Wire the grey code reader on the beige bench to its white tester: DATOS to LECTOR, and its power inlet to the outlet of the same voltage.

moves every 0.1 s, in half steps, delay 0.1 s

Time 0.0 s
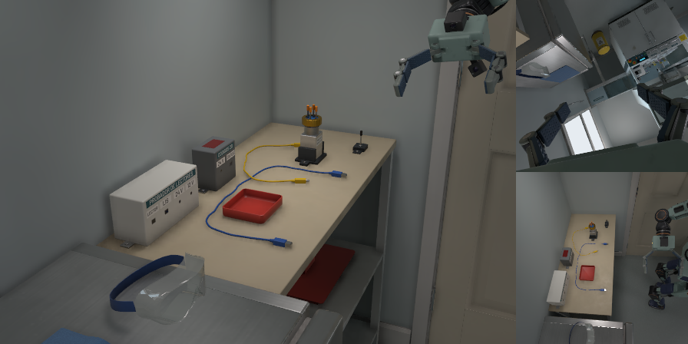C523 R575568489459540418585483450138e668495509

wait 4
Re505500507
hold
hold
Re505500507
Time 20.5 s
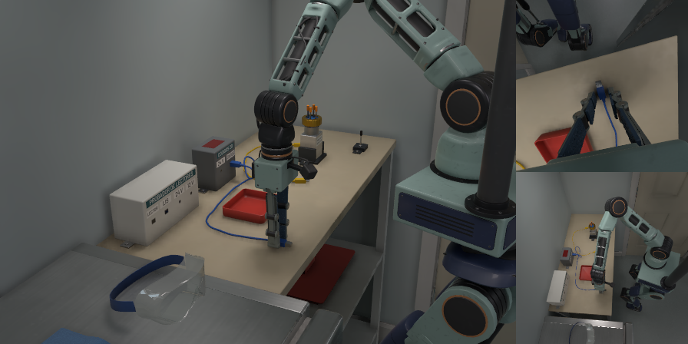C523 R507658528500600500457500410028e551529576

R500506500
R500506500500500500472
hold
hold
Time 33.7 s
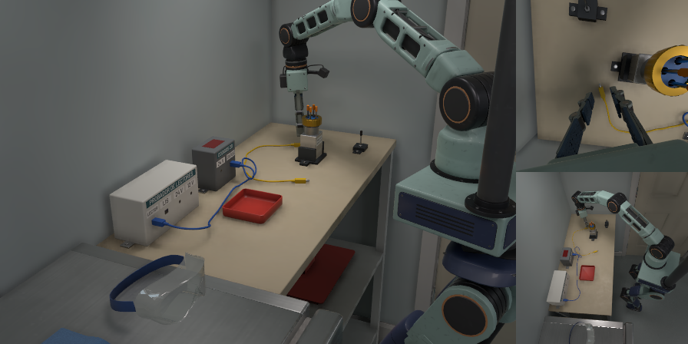C523 R529648675507600499493500400038e567551605

R486550504
R494542501500500500495
R500528500
R500516500
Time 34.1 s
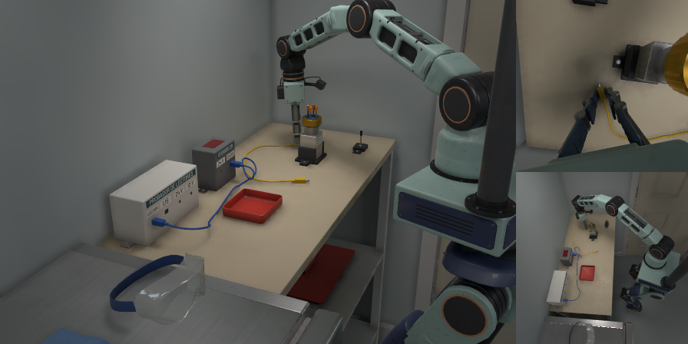C523 R527657676507600499494499400024e565557606

hold
hold
hold
R500502500500498500476
hold
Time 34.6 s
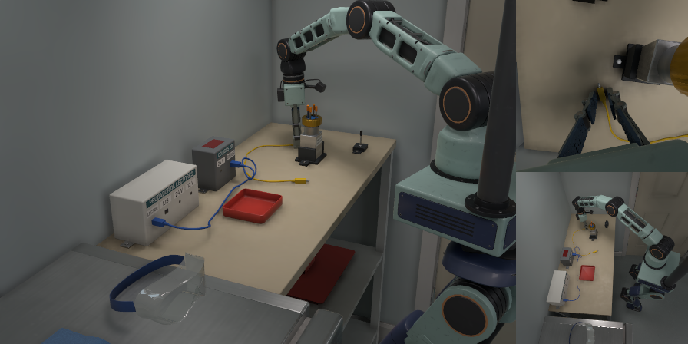C523 R527657676507600499494500400024e566557606

R500502500500500500500
hold
hold
hold
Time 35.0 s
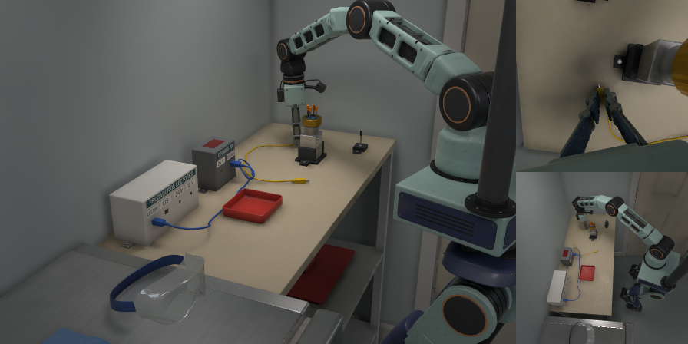C523 R527657676507600500494500400011e565557606

hold
hold
R500476498
R495450497502496502500
R484430484509480509500
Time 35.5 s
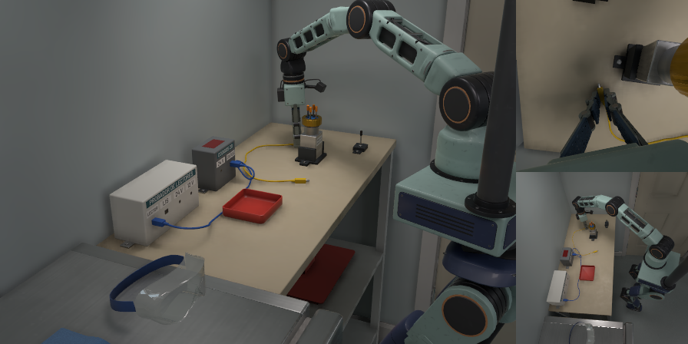C523 R527654676507600500495500400011e566554605

R471424470518462516500e536386456
R464426459525450519500
R461436455529444520500
R458446449533442517500
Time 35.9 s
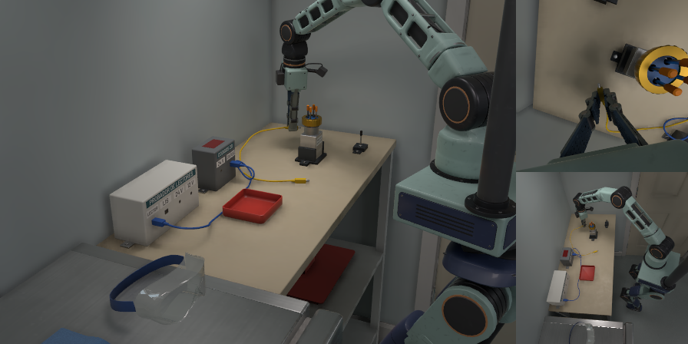C523 R521639669493599516524517404011e574529594

R460450445536442513500
R459456437537440507500
R461466429535440503500
R466478416532438497500
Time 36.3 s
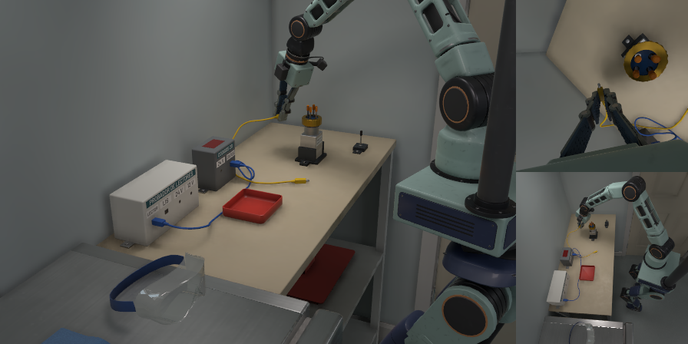C523 R512628656474590535559543432011e580514579

R472486407529438490500
R475498395524436484500
R477510386519436481500
R476518378515436480500
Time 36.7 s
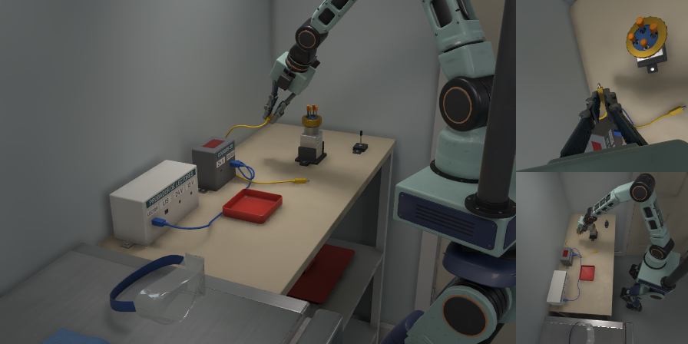C523 R506626635464585538585547477011e580507566

R474518376513438480500
R466516376512440484500e494490471
R458512377510442486500e490494473
R450508382511448490500e487496478
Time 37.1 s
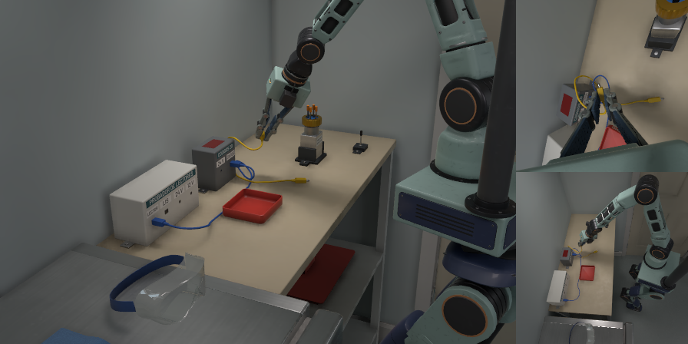C523 R499630608459586530591535523011e578504558

R444508381511450490500
R443508383509452491500
R441512383506452487500
R441518387503454479500
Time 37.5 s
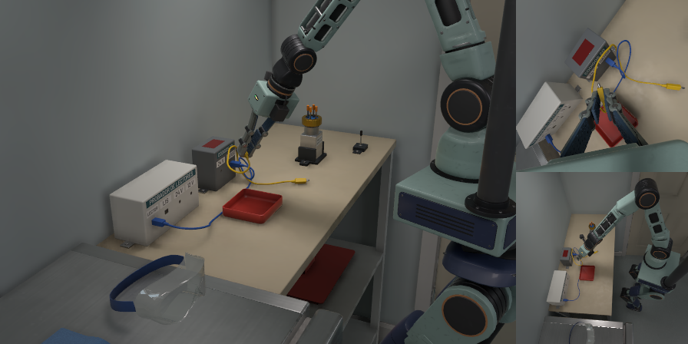C523 R487631583457588521578525558011e573505555

R439526388502454469500
R440534392498456462500
R441542397494456456500
R441544426492464461500
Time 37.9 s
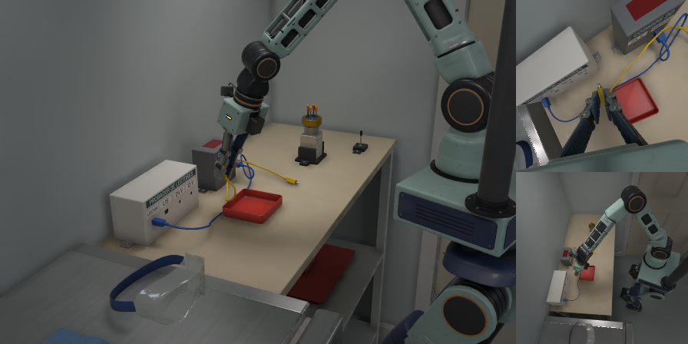C523 R474637559475596510558507581011e556518564

R439542454493474469500
R451532483496486484500e437574511
R466520501497494496500
R483508509
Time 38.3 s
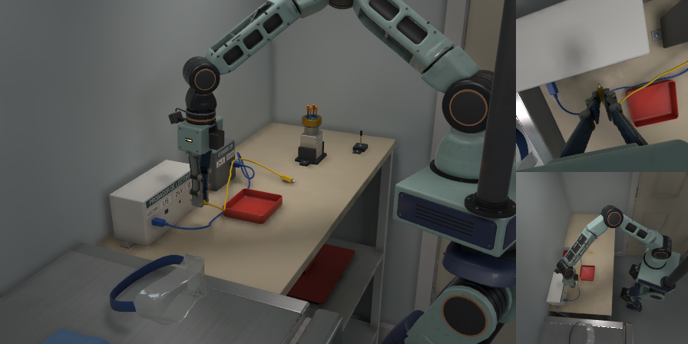C523 R462645550494600502544500590011e541534568

R491502505
hold
R498500502502500500500
hold
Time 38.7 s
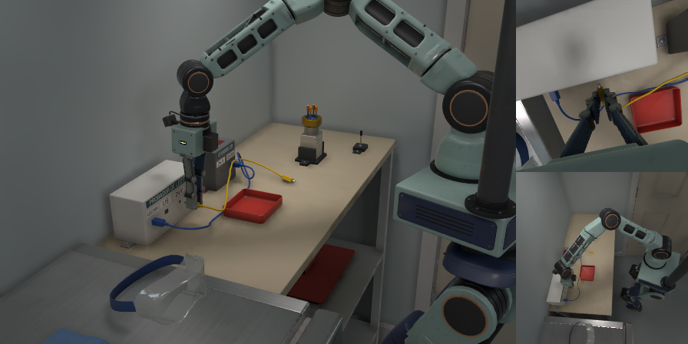C523 R460646551493600502544501590011e540535567

hold
hold
hold
R496500503
R495500505
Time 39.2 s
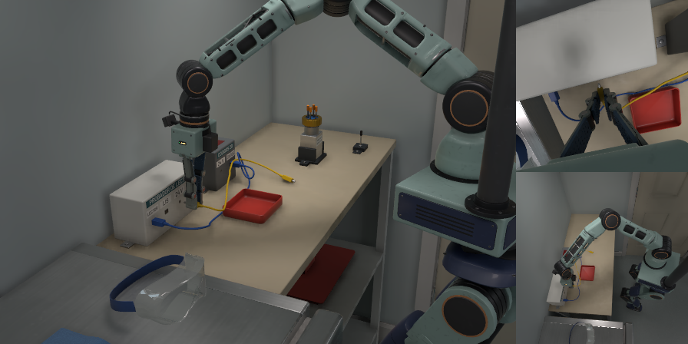C523 R460646551493600503544500590011e540535567

R495502507502500498500
R495502507
R495502507
R495502507
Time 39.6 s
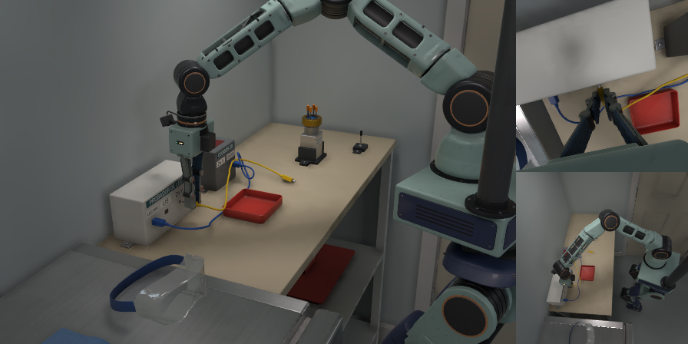C523 R459646553494600504544499590011e539537567

R493502505
R490502503
R490500503502500500500
R492500503
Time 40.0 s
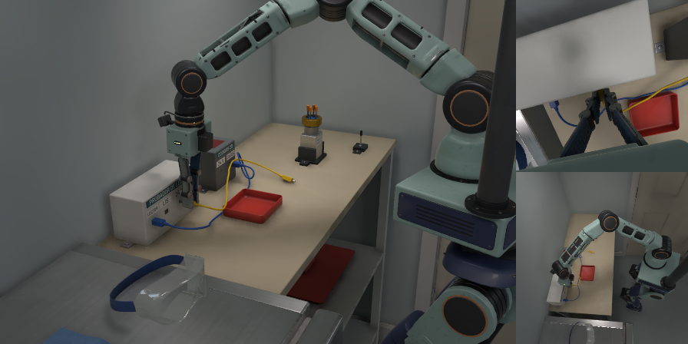C523 R457646554495600504543499590011e538538567

R491500505
R489500508500500502500
R487500508501500504500
R485500508
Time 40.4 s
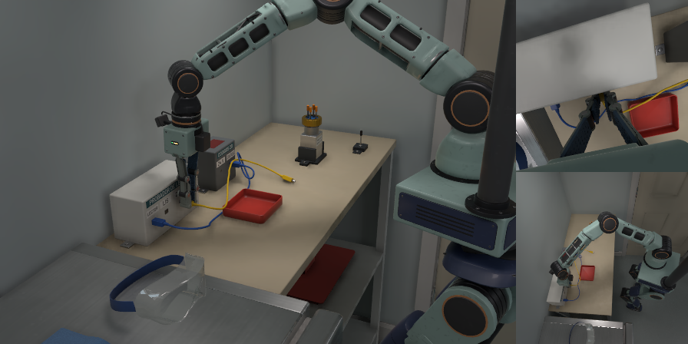C523 R456646554495600504543498590011e537539567

R483500511
R479500511503500506500
R479500511
R481500511
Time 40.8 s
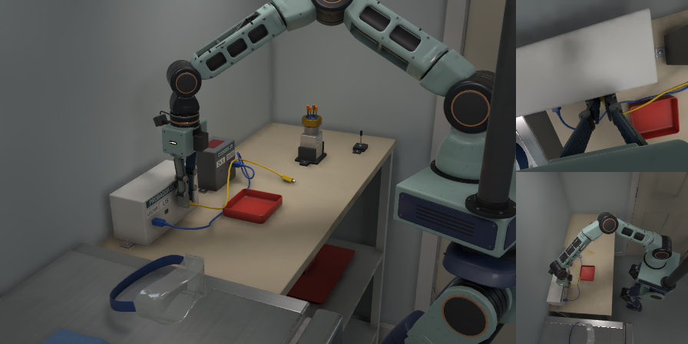C523 R455646555494600505543498590011e537540567

R479500511
hold
hold
R493500505500500502500
R502500502500500500500
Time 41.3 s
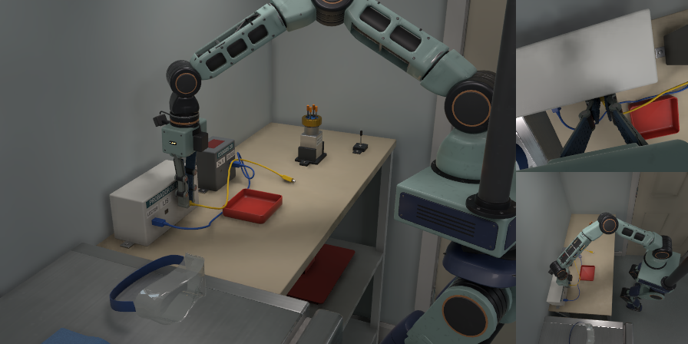C523 R455646555495600504544498590011e537540567

R504500499
hold
hold
R504500499500500498512
